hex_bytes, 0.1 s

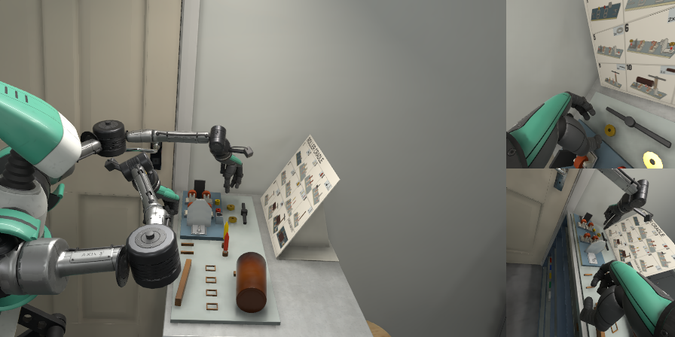R -193 665 1277, 0 100 0, 50 0 87, 11, tips 18 28 106, 17 66 108, 6 43 74, -9 40 66, -21 39 59. L -3 693 1640, -1 100 0, -42 0 -91, 37, tips 15 -21 124, 24 -74 125, 6 -72 125, -10 -40 65, -21 -39 59. Base. Camera 1648, 4 35 93, 99 -10 0

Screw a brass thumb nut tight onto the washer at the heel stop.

800800800800800800E1C80080080080080080080080080080080080080080080081380389C80980C7D5A7F8007C97F180081F7F38008187F180D8007EE800800800800800800
